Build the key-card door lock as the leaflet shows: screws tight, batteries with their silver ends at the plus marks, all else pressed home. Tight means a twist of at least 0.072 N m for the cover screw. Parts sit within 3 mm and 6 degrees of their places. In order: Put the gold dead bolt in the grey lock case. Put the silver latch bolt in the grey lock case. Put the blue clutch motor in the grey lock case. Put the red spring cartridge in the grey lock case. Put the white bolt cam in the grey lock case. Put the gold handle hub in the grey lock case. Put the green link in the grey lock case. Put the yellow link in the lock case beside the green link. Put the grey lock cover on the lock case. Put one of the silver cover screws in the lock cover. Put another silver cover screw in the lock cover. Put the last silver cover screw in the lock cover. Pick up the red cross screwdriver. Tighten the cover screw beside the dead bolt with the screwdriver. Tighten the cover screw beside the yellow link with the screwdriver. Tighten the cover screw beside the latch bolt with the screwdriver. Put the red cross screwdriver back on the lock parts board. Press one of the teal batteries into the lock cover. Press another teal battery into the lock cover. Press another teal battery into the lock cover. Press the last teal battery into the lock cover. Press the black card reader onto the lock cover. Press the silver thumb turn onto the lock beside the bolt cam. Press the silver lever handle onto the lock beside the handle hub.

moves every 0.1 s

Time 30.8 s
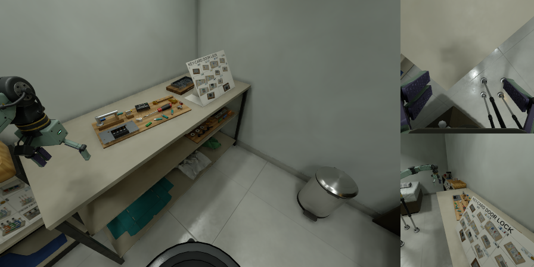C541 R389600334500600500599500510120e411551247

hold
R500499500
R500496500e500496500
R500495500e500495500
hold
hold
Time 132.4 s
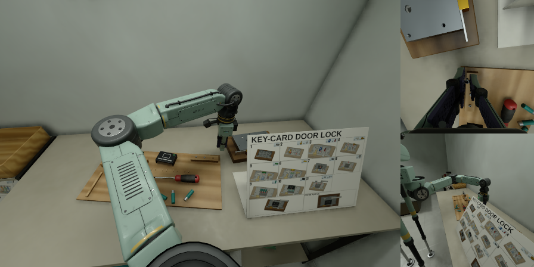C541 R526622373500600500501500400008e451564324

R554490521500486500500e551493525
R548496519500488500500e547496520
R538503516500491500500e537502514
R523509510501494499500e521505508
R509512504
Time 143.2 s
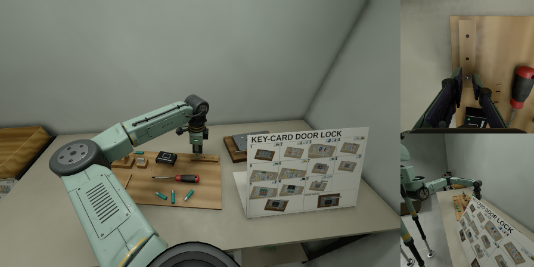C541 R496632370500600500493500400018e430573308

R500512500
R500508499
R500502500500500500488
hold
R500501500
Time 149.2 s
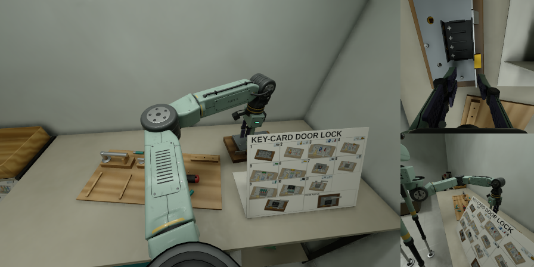C541 R549617378500600501510501401039e470564333

R442505476498503500500e444503477
R443506475498503501500e446504473
R445506473499504501500e449506470
R445506471499504500500e451504466
R445505469499504500500
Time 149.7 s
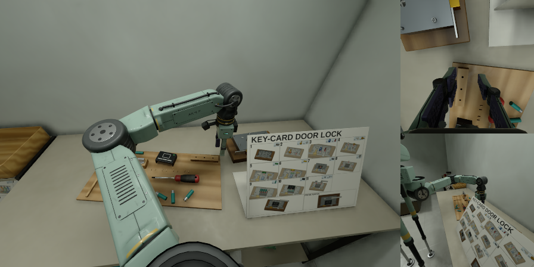C541 R519619364500600501504501400039e442566318

R447505468499504500500
R449506467499504501500
R449506466498504501500e462504452
R453508469498503500500
R461513474499503500500
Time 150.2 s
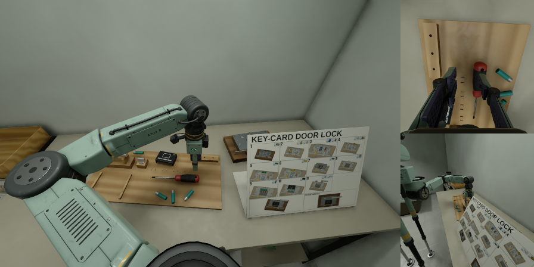C541 R493622347500600500497500400039e420569294

R474516483
R486516491
R496511497
R499506500
hold
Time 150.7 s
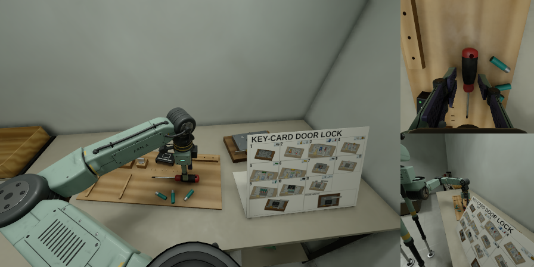C541 R485628343500600500495500400039e416574286

hold
hold
R500505499500501500500
R500510497
R500515497500502500500
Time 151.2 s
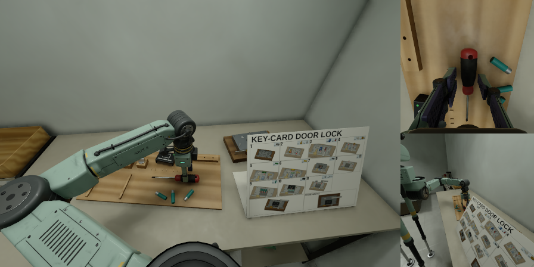C541 R485631342500600500494500400039e415575285

R500518498
R500518499e499506498
R500513500e500502499
R500507500
R500503499500500500490
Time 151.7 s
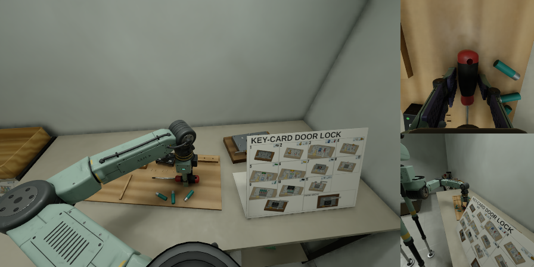C541 R485639342500600500493500400039e415579285

hold
R500499500
hold
R500499500
R500493500
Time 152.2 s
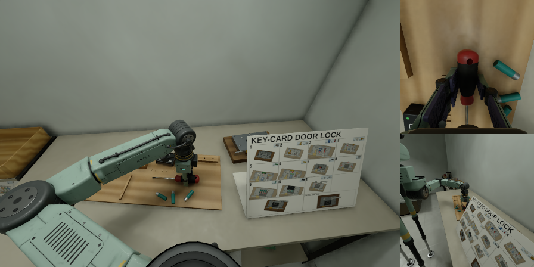C541 R485639341500600500493500400033e415579285

R501485501500500500496
R505475506
R510468513500499500500
R515473520500495497500
R521482526500489493500e510496519
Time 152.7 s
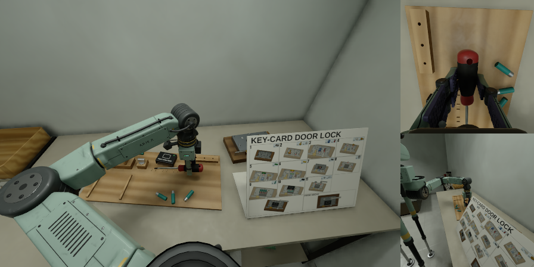C541 R490626348503600500498500400033e418574290

R528488534500486490500e513501524
R533489541501485489500e518504529
R538489547502484489500e522503532
R541491550503483489500
R541489552504482489500
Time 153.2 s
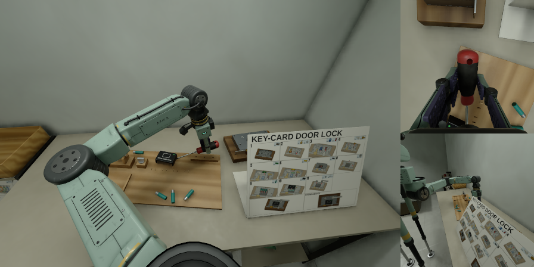C541 R509619371522597505527499404033e428574306

R541487552505482488500
R540488551506483489500e525503525
R540489552507483489500e527500524
R539489551507483490500e528500523
R540489552508482490500e530502523
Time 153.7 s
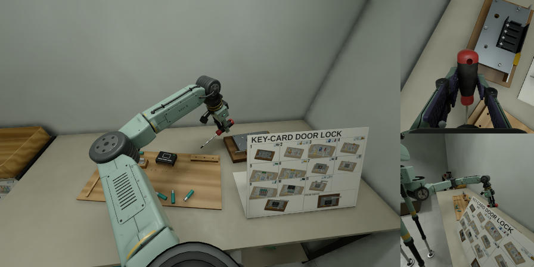C541 R530613398536591522555499416033e444577320

R540487553509482491500e532500522
R540488552509482491500e535498521
R539488551509483491500e535496519
R536489548510484492500
R531492542510485493500
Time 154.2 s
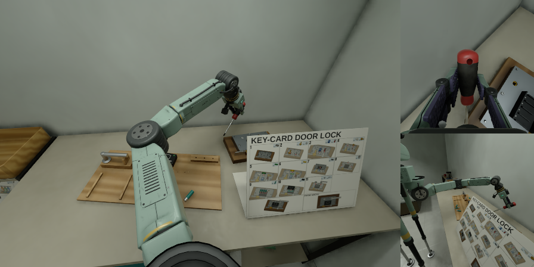C541 R550608424539580546577499436033e463576331

R524499532508487495500
R516512522505492497500
R509522512503497499500
R504523502e501510500
R502517495e496505499
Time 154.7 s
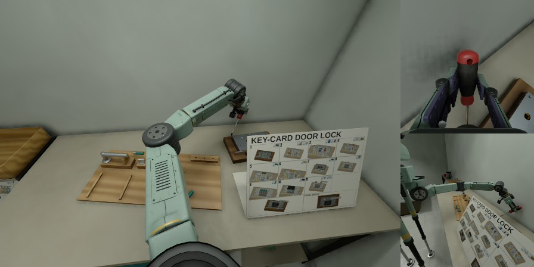C541 R557615431537575554583500444033e471580334

R501510492
R501506492
R498501493497500502500
R496496494494500503500
R495490492492500505500
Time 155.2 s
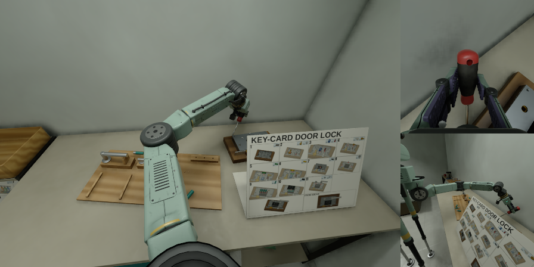C541 R556616427535579551583500444033e470579334

R493488489490500507500
R491486486487499509500
R491487484486499509500
R490487482485500509500
R489488481484500510500
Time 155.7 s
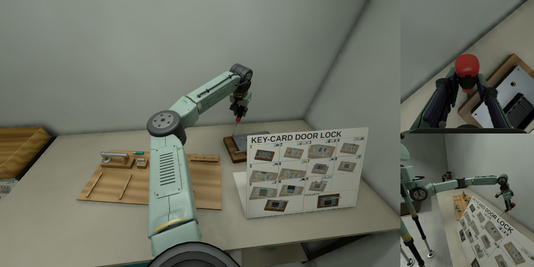C541 R551609420521593531583501444032e476570335

R487489481484499510500
R487491480484499510500
R487494480485500509507
R488495481486500509500e518487500
R489497483488500508500
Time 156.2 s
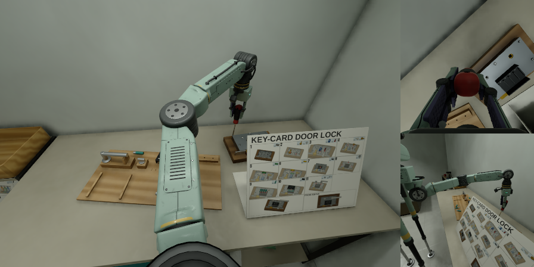C541 R545605410504600507583500444032e486562336

R492499487491500506500
R495502493495500503500
R498504498
R499504500499500501500
hold
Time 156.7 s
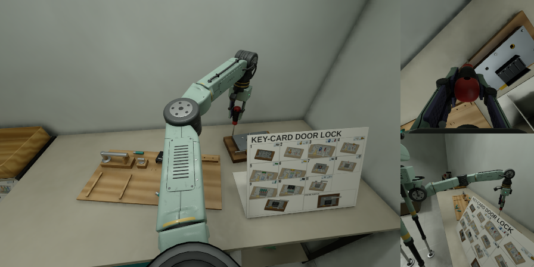C541 R543604407500600500583500444031e488561336

hold
R500500501
R500497502
R499494505
R498493506500500500490
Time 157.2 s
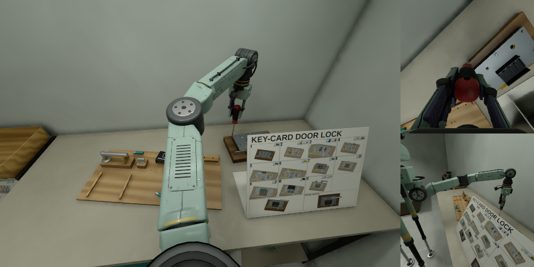C541 R542603408500600500583500444031e490560336

R499496504
R500499502
hold
hold
hold
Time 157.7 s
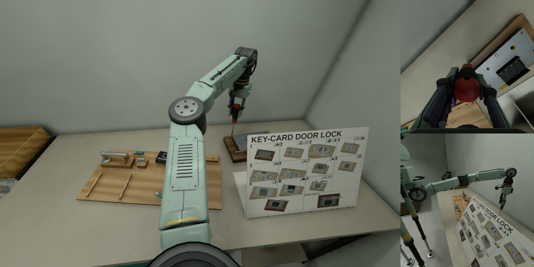C541 R542602409500600500583500444031e492560336

R500499500
R500494500
R500486499
R501474496500499500500
R502467494500495500500
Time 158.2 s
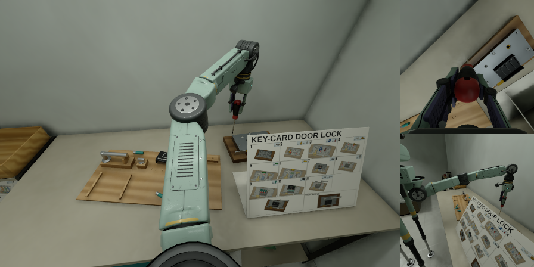C541 R542595408500600500583500445031e493557336

R503473492500478500500
R504484490500460500500e495490496
R505491487500450500500e491490497
R505492484500449500500
R505492483500449500500
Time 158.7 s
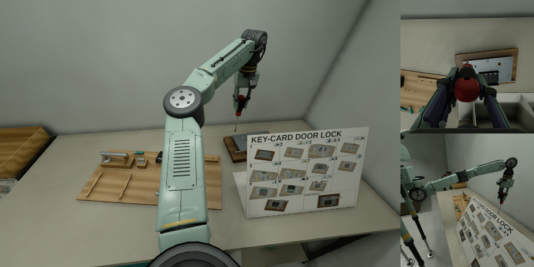C541 R545587401500600501598500517031e490552334

R505491482500448500500e490494497
R505491482499448499500e490492496
R506491482499447499500e491491496
R505492483500447500500e492492496
R505492483500449500500e493492496
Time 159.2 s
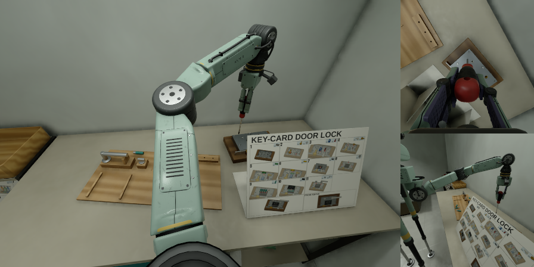C541 R548583392500600501543500590031e485548332

R505494486499450500500e496492496
R503497489499456500500e496493497
R503503492500473500500
R502508494
R501506496500498499500
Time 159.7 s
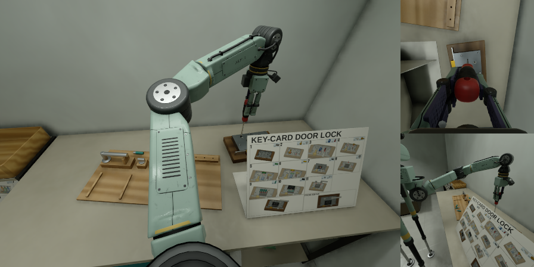C541 R549584387500600500493500600031e482546331

hold
hold
R501500500
hold
R500500500
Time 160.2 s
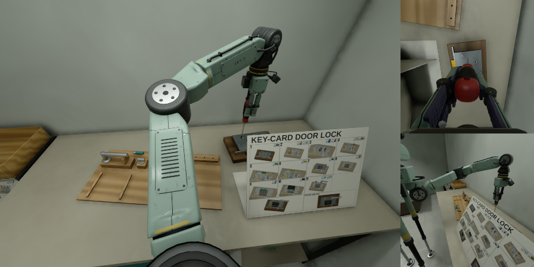C541 R549584387500600500493500600031e482546331

R498501498
R497504494
R497507490
R497508487
R497508489
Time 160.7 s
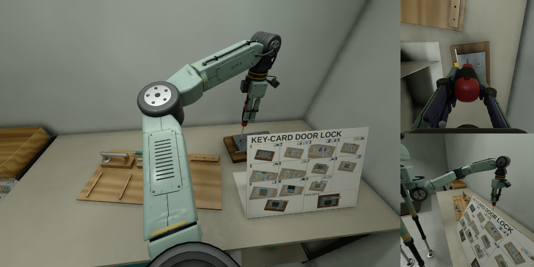C541 R548587382500600501493499600031e477547331

R498507494
R499506498
R500505499
R502504499500513501500
R500503500500537500500e501504502
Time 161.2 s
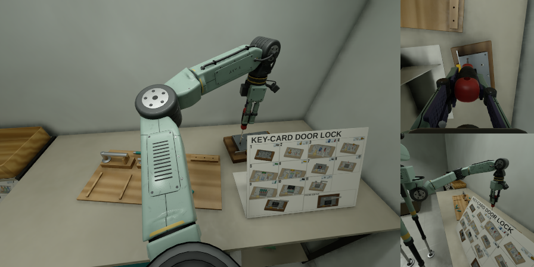C541 R548590381499600500506500600031e476549331

R499502500500555500500
R498502501499561499500e498509502
R499502500500563500500
R500502500500562500500e500508502
R500502500500561500500e498500499
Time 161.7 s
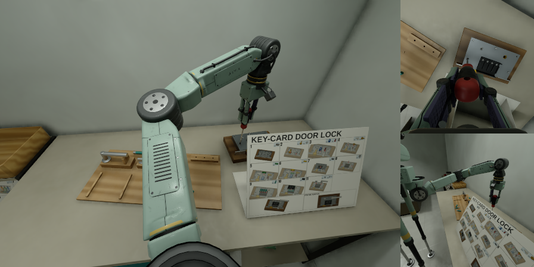C541 R547589381499600500592501540031e476552332

R498502501500562499500e498495499
R498502501500563499500
R500502501500562500500e501505502
R500502501500562500500e500500500
R501502501500561500500e499495498
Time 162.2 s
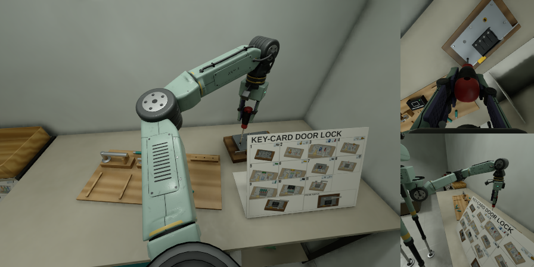C541 R547589382500600500576501435031e475552332

R500502503499562499500
R501502502499563500500e501504501
R500501501500563499500
R501501501500563499500e499498499
R501501502499562499500e501495499
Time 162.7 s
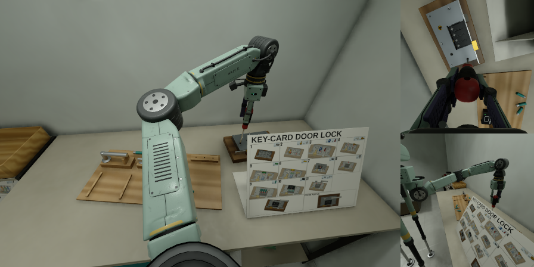C541 R547589382500600500472500404031e476552332

R502501500500562500500
R502501500500561500500e501507502
R502501501499561500500e501502500
R500501501499561499500e499495498
R500501499500561499500
